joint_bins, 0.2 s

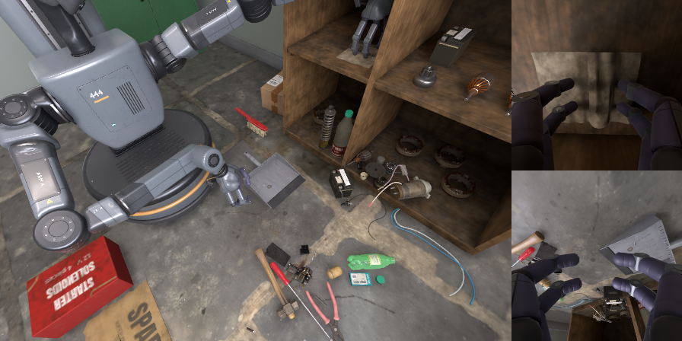R joints 64 19 -101 113 43 -69 -38, 471 187 181, 24 29 -93, -77 64 1, 50, tips 22 -34 158, 22 34 158, -22 34 158, -22 -34 158. L joints -45 120 29 34 119 -96 -125, 510 850 538, 0 0 -100, -1 100 0, 72, tips 22 44 176, 22 -47 176, -22 -44 176, -22 47 176. Torso joints 16. Camera 932 -77 1019, -49 36 -80, 67 73 -9

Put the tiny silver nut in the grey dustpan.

128 128 128 128 128 128 128 84 128 128 128 128 128 128 128 128 128 128 128 128 125 129 130 125 129 128 126 73 128 121 127 128 138 126 128 137 126 128 118 126 128
